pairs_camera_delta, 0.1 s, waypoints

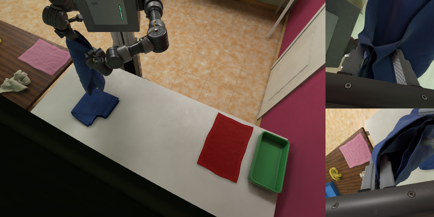R -477 -380 937, -19 -5 98, 65 74 16, 4. L -415 -323 1024, -56 -55 62, -75 65 -10, 46. Base. Camera 1272, 1 -45 -89

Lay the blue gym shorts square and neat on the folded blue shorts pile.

R: position x=+0 y=+0 z=-1 rotation rx=-0.3 ry=+0.1 rz=-0.3 grip=-1 | L: position x=+0 y=+0 z=+0 rotation rx=-0.2 ry=-0.2 rz=-0.4 | base forward=+0 left=+0 turn_left=+0.1
